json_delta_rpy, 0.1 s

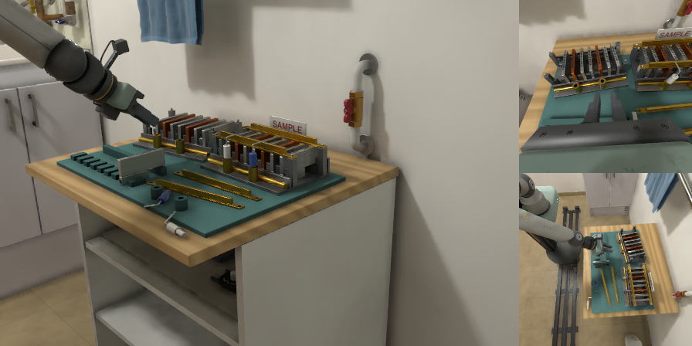R 528 -344 114, 76 6 -65, 8 -100 0, 17. Base. Camera -59 -1367 400, 62 71 -34, 75 -66 -2

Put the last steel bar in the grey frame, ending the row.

{"arm": {"position": {"x": -13.7, "y": -14.2, "z": -2.2}, "rotation": {"roll": -0.1, "pitch": 0.1, "yaw": -0.5}}}
